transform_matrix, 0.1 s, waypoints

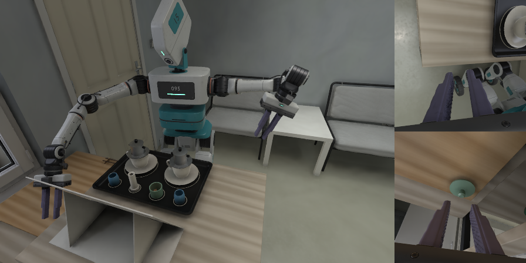R 723 -403 741, 58 9 -81, -16 99 0, 35. L 400 427 1004, 0 -34 -94, 0 -94 34, 24. Base. Camera 1139 301 1438, -85 -16 -50, -17 98 -3
right matrix: -0.799 -0.157 0.580 0.723 -0.128 0.988 0.092 -0.403 -0.587 0.000 -0.809 0.741; gripper: 0.035
left matrix: 1.000 0.000 -0.003 0.400 -0.001 -0.941 -0.338 0.427 -0.003 0.338 -0.941 1.004; gripper: 0.024
base: 0.000 0.000 0.000

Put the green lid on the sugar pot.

right matrix: -0.798 -0.167 0.579 0.735 -0.136 0.986 0.097 -0.401 -0.587 -0.001 -0.809 0.727
left matrix: 1.000 0.000 -0.004 0.400 -0.001 -0.941 -0.338 0.427 -0.004 0.338 -0.941 1.004
